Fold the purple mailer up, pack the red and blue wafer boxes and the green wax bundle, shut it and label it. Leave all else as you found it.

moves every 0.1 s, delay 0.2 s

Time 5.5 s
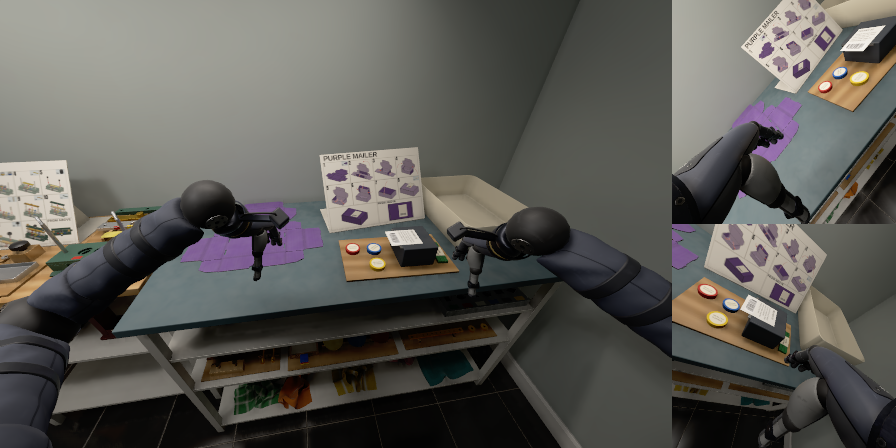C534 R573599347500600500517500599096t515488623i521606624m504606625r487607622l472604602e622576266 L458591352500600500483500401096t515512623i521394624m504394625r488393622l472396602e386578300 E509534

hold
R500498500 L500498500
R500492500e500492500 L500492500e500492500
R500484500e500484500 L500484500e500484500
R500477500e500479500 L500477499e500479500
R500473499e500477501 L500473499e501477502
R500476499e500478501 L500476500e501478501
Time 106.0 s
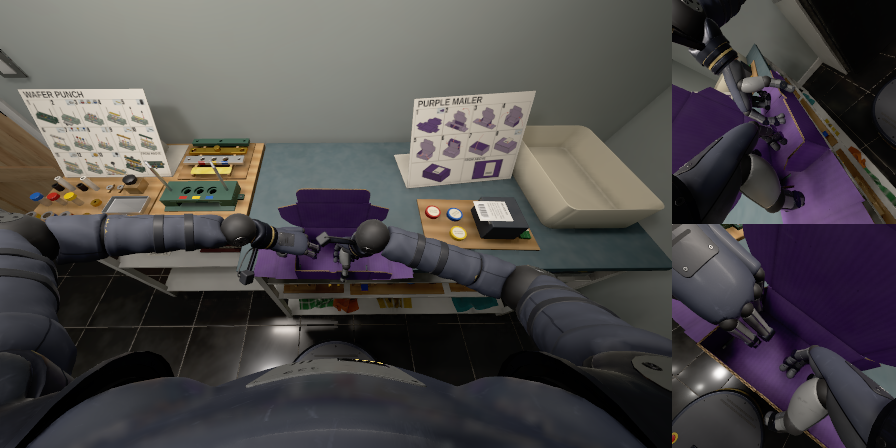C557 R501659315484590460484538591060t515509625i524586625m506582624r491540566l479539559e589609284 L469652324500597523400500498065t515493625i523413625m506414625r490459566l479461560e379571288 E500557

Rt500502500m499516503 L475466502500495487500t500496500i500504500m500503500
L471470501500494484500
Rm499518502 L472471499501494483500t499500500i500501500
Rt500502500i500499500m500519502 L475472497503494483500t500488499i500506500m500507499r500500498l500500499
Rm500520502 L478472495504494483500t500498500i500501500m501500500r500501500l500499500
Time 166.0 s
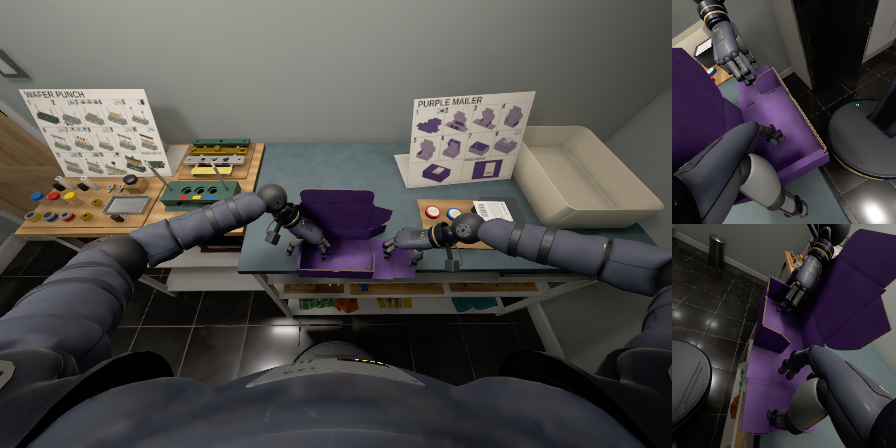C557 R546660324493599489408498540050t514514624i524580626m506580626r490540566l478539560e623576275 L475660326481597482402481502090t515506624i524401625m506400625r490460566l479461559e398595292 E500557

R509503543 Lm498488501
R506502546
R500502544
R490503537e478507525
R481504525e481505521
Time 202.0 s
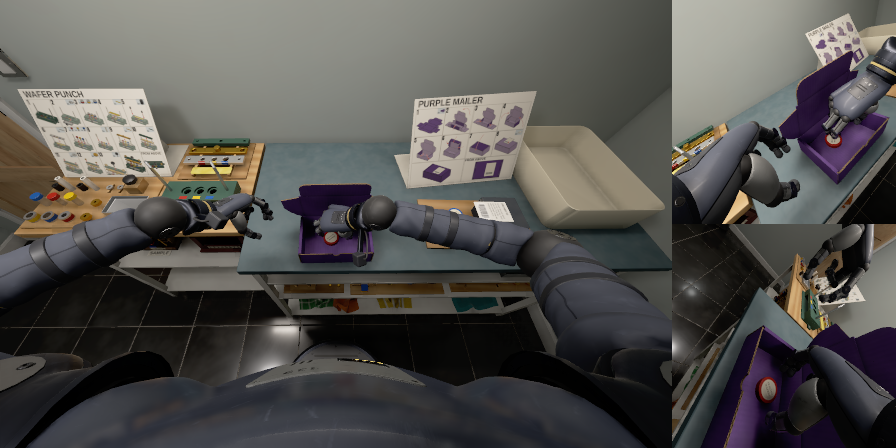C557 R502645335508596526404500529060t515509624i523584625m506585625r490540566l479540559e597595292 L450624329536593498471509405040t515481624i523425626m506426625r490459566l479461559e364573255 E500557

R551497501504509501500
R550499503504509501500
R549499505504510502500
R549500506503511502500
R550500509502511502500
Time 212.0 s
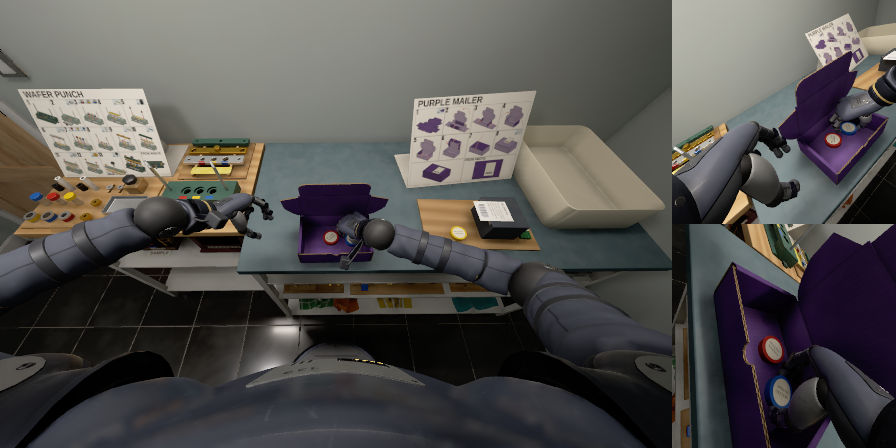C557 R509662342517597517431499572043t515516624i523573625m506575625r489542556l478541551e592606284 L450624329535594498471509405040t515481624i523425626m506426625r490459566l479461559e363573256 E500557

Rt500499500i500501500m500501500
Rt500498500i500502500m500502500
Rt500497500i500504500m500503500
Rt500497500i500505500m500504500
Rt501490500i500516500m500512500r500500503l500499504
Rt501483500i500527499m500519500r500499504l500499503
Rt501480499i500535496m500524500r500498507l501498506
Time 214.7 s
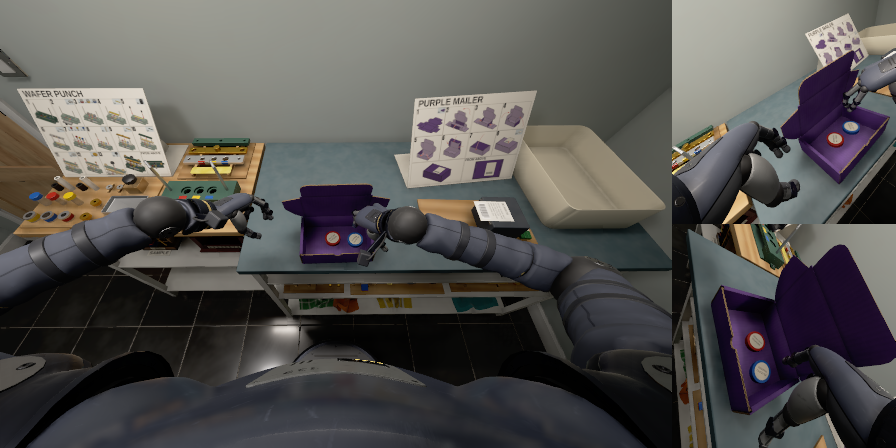C557 R524641333520597512436504577096t515488623i524601626m506606625r490540566l478539560e606596282 L450624329535593498471509405040t515481624i523425626m506426625r490459566l479461559e364573256 E500557

R552497501499509502500
R553498503500510502500
R553498505500510503500
R553499505500510503500
R553498506501511503500
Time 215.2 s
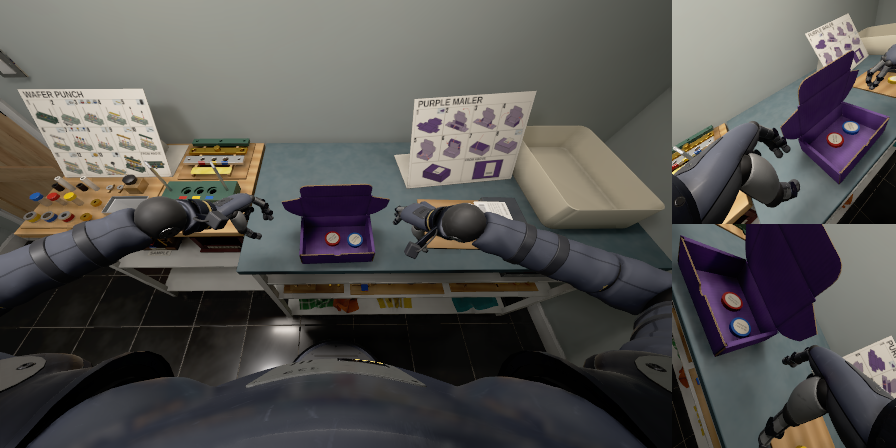C557 R552639333519598507450504587096t515488623i524601626m506606625r490540566l478539560e623583266 L450624329535594498471509405040t515481624i523425626m506426625r490459566l479461559e364573256 E500557

R552497506501512503500
R552496507500512503500
R552495508500512503500
R552495509501512503500
R552495509501512503500
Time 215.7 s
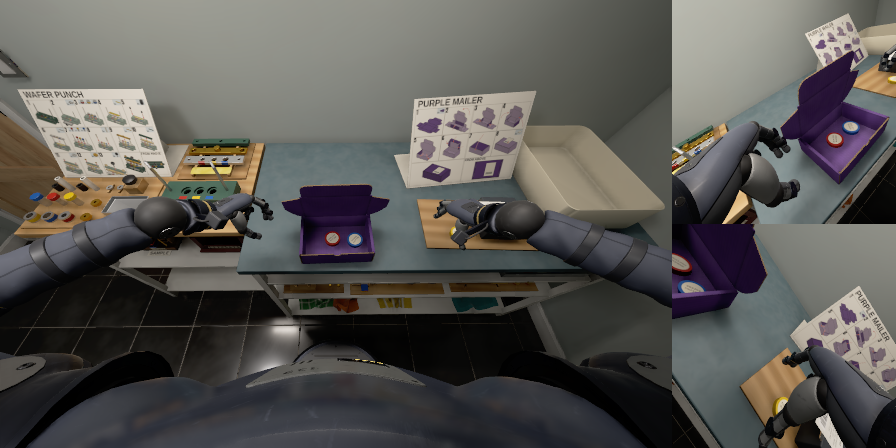C557 R580638336514599504469501595096t515488623i524601626m506606625r490540566l478539560e632568253 L450624329535594498471509405040t515481624i523425626m506426625r490459566l479461559e364573256 E500557

R552495510500512503500
R552495511500512503500
R551496512500511502500
R551497512500511502500
R551499513500510502500
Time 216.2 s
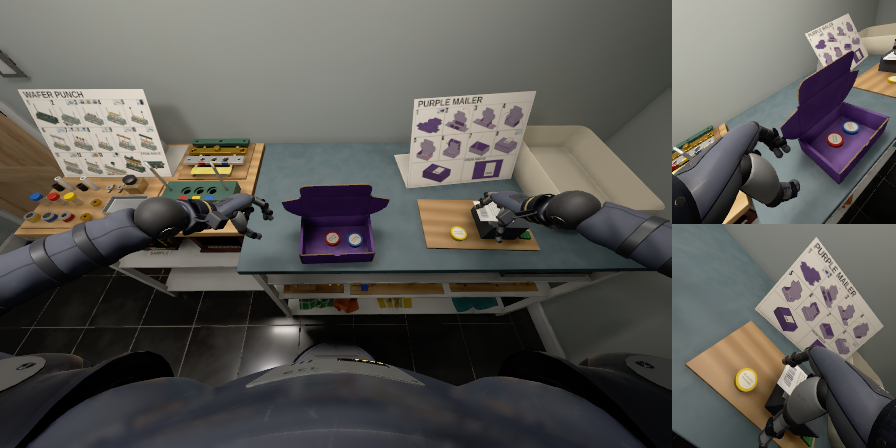C557 R611635342508600502493499600096t515488623i524601626m506606625r490540566l478539560e635558247 L450624329535594498471509405040t515481624i523425626m506426625r490459566l479461559e364573256 E500557

R551502514499509502500
R550506515499508502500
R549510515500507501500
R548515515500505500500
R543518514500503500500e492519521
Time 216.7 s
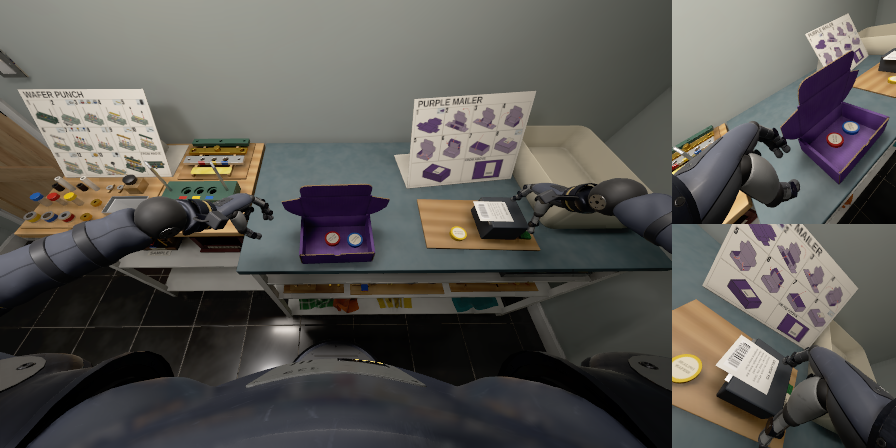C557 R638636350504600499510500599096t515488623i524601626m506606625r490540566l478539560e634563251 L450624329535594498471509405040t515481624i523425626m506426625r490459566l479461559e363573256 E500557

R526512508
R509504503
hold
hold
hold
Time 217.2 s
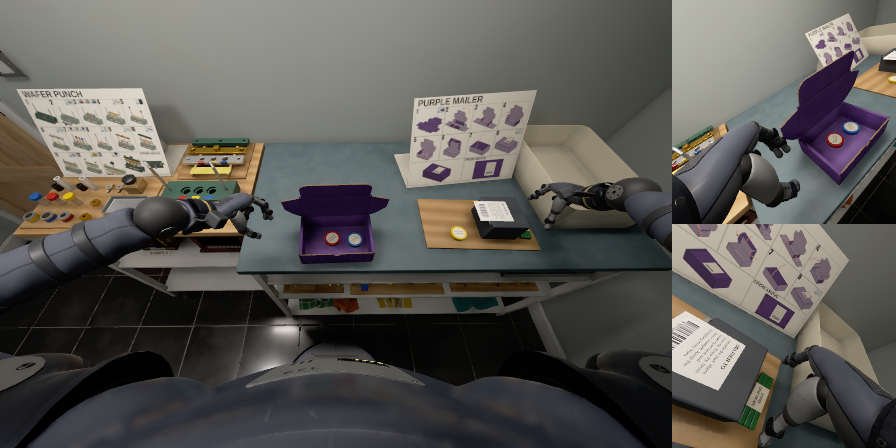C557 R653642354503600499514501599096t515488623i524602626m506606625r490540566l478539560e631568257 L450624329535594498471509405040t515481624i523425626m506426625r490459566l479461559e363573255 E500557

hold
R501501501
hold
R501499500
hold
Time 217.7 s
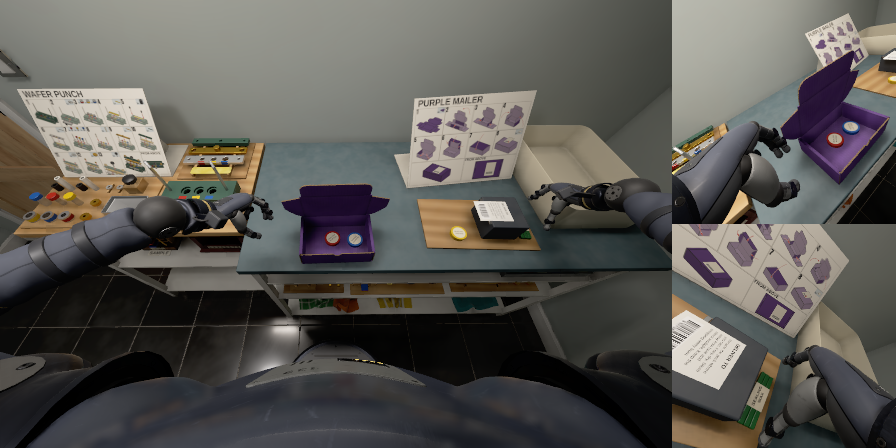C557 R653642354504600499514500599096t515488623i524602626m506606625r490540566l478539560e631568257 L450624329535594498471509405040t515481624i523425626m506426625r490459566l479461559e363573255 E500557

hold
hold
R498517499501499501500
R497533499501497502500
R497537499
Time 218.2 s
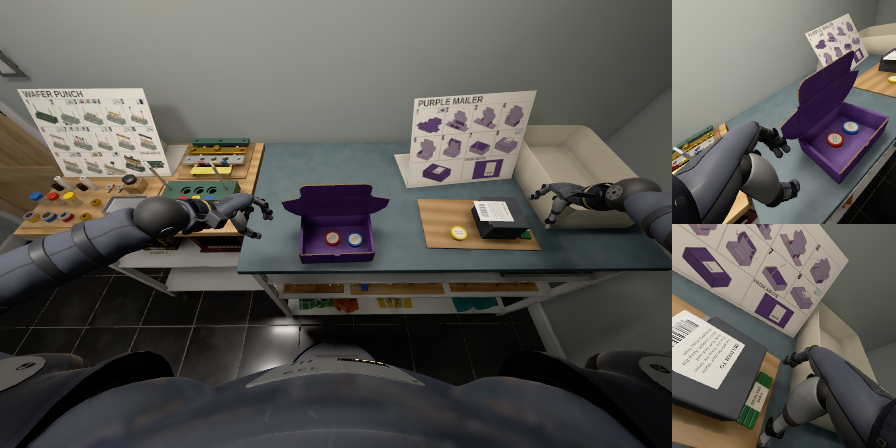C557 R653644354503600500513500599096t515488623i524602626m506606625r490540566l478539560e631569258 L450624329535594498471509405040t515481624i523425626m506426625r490459566l479461559e364573256 E500557

R500528500
R500516500
R500505500500500500500
hold
hold
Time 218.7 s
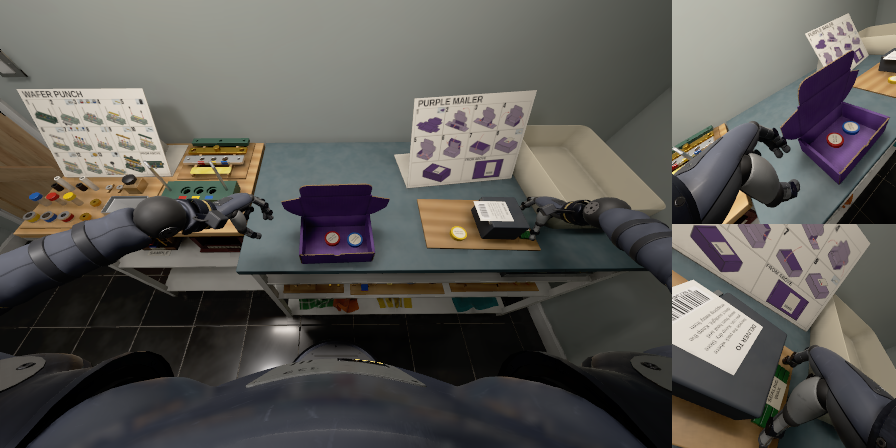C557 R652657354502600500511500599096t515488623i524602626m506606625r490540566l478539560e628576261 L450624329535594498471509405040t515481624i523425626m506426625r490459566l479461559e363573255 E500557

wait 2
Ri498507497m498505499
hold
Ri498507497
Ri500507497
Ri500507497
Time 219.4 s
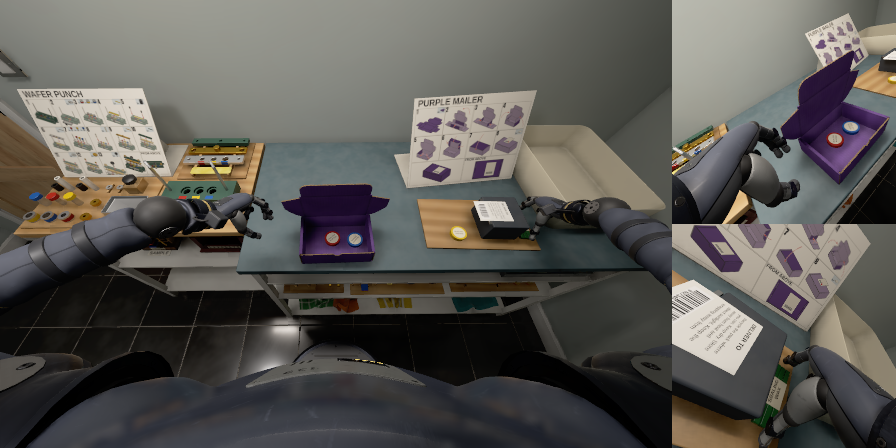C557 R652656354502600500511500599096t515488623i522604625m505610625r490540566l478539560e628576261 L450624329535594498471509405040t515481624i523425626m506426625r490459566l479461559e363573256 E500557

hold
hold
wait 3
R500506499502500500500
R500512499503500500500
R500513499
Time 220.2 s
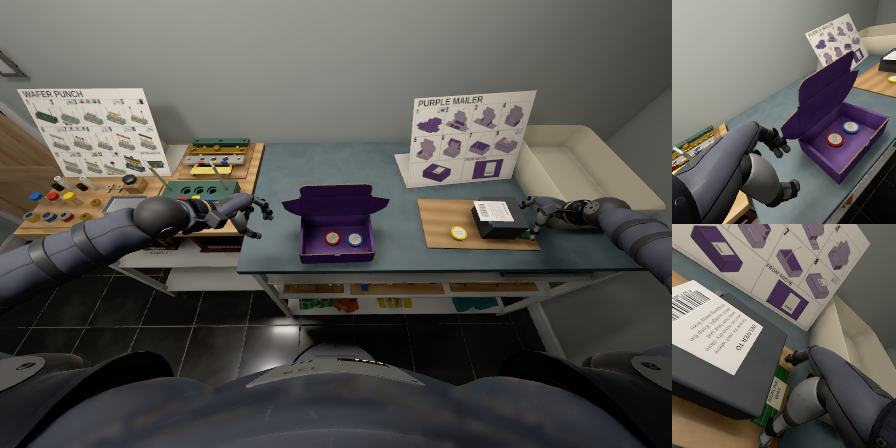C557 R652657354502600501511499599096t515488623i521607623m504611624r490540566l478539560e628577261 L450624329535594498471509405040t515481624i523425626m506426625r490459566l479461559e364573256 E500557

R500510500
hold
hold
R500500499
hold
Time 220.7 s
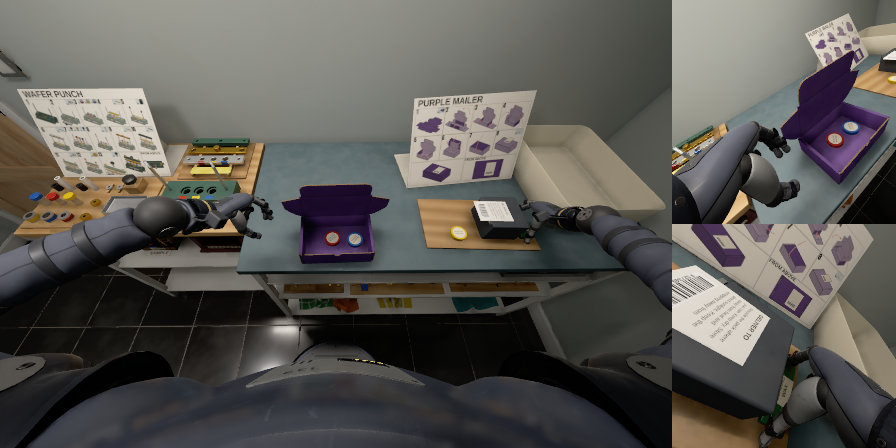C557 R652661354502600503511497599096t515488623i521608623m504611624r490540566l478539560e627580261 L450624329535594498471509405040t515481624i523425626m506426625r490459566l479461559e364573256 E500557

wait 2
Rt500508502i502493502m502490501
hold
Rt500505502i502499501
Rt500503502i501500500m501500500
Rt500509504i500498501m500498501r500500499l501501499
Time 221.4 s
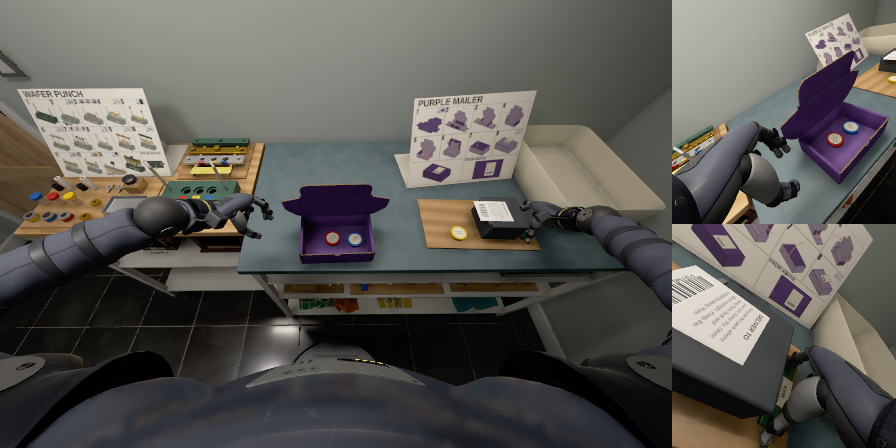C557 R652661354502600503511497599096t515489622i523603625m506603625r490540566l478539560e627580261 L450624329535594498471509405040t515481624i523425626m506426625r490459566l479461559e364573256 E500557

Rt500514504i500495502m500495501r500500497l501500497
Rt501517504i500493502m499493501l501501497
Rr500500497
Rr500500497l501501497
hold
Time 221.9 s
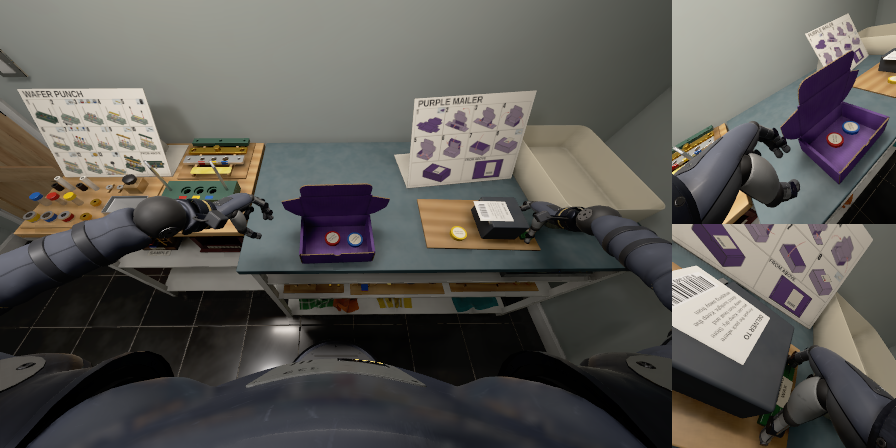C557 R652661354502600503511497599096t515491624i523604625m506603626r490540563l479539557e627580261 L450624329535594498471509405040t515481624i523425626m506426625r490459566l479461559e364573256 E500557

Rt501515503r500500497
Rr500501497l500500498
R500499500
R500496500r500501497l500500498
R501491501
R501484501
